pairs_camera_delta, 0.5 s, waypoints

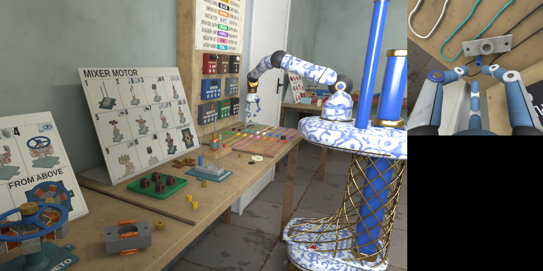R 320 -140 1966, 1 95 32, -97 -7 22, 28, tips 0 -22 146, 19 11 147, -19 11 147. Base. Camera 412, 3 -97 -25

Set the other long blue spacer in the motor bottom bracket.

position x=-5 y=+36 z=+0 rotation rx=-0.5 ry=+0.2 rz=-0.5 thumb thumb_x=+0 thumb_y=+0 thumb_z=+0 index index_x=+0 index_y=+0 index_z=+0 middle middle_x=+0 middle_y=+0 middle_z=+0 | base forward=+0 left=+0 turn_left=+0.0
